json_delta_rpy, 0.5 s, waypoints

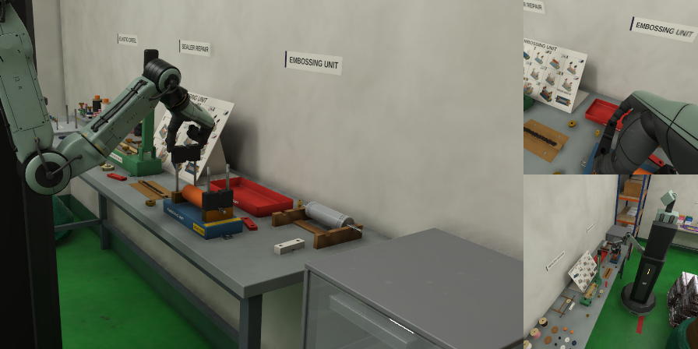R -22 478 197, -41 0 -91, -1 100 1, 49, tips 21 10 149, 21 101 150, 8 54 76, -13 51 67. Base. Camera 1340 -215 534, -79 55 -26, 56 83 3

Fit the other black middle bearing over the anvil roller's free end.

{"arm": {"position": {"x": 0.5, "y": -0.7, "z": -65.0}, "rotation": {"roll": 0.4, "pitch": -0.1, "yaw": -0.4}, "grip": 0.29, "thumb": {"thumb_x": 2.8, "thumb_y": 42.1, "thumb_z": -8.0}, "index": {"index_x": 3.9, "index_y": -42.2, "index_z": -9.0}, "middle": {"middle_x": 0.0, "middle_y": -0.5, "middle_z": 0.3}, "ring": {"ring_x": 0.0, "ring_y": 0.0, "ring_z": -0.1}}, "base": {"forward": 0.1, "left": 0.0, "turn_left": 0.0}}
